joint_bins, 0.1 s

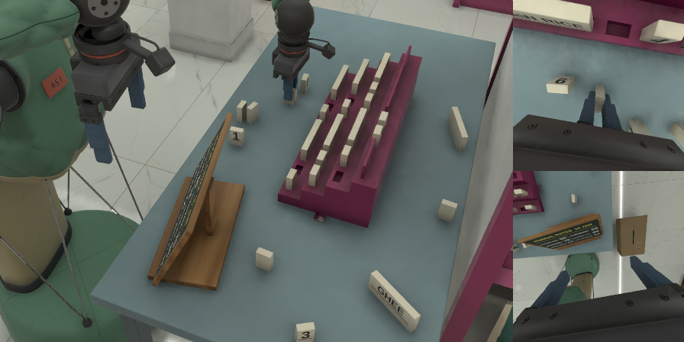R joints 0 121 32 123 -48 95 -136, 487 -371 361, 0 0 -100, 0 -100 0, 110. L joints 114 51 -114 124 -81 78 56, 631 195 31, 0 0 -100, -22 -98 0, 13. Torso joints 500. Base. Camera 813 -919 877, -16 69 -70, 97 24 0

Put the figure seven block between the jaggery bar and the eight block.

128 128 128 128 128 128 128 255 130 128 130 127 131 131 129 0 128 128 128 128
